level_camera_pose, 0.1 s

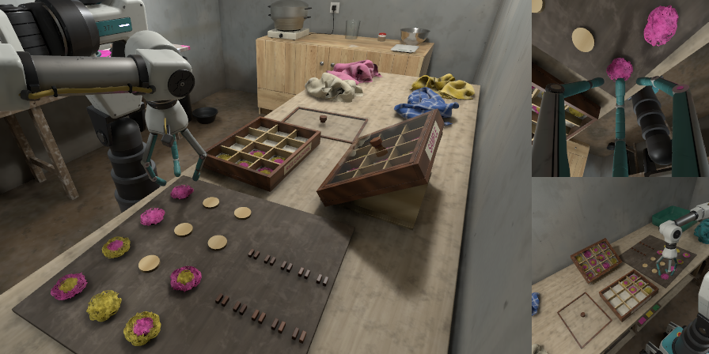R -218 417 639, -6 97 22, -96 -12 25, 64, tips 0 -42 200, 36 21 200, 27 -15 166. Base. Camera 472, -1 56 83, 100 1 0
R445604410494597522404488525064t500500500i500500500m500500500 B500500500

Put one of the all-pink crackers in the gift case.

R447609407494597522404488525064
